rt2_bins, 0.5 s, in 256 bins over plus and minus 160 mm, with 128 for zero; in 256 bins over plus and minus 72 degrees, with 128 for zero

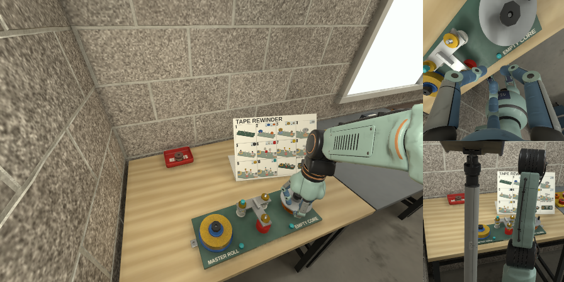R 366 -94 124, 0 1 -100, -79 -61 0, 28, tips 0 -22 147, 19 11 147, -19 11 147. Base. Camera 65 204 619, 81 -5 -58, -6 -100 0

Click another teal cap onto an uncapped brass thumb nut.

0 123 119 79 128 128 118 204 128 128 128 128 128 128 128 128 128 128 128 128
